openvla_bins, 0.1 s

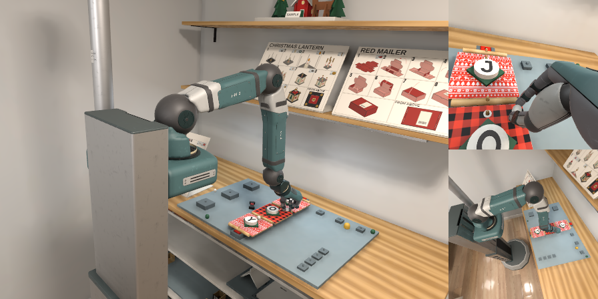R 263 244 1386, -12 77 63, 98 -1 19, 3, tips 15 33 124, 16 59 126, 7 44 68. Base. Camera 1582, 5 -95 -30

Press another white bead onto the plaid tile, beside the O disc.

132 126 124 116 116 119 0 128 128 128 128 128 128 128 128 128 128 128 128
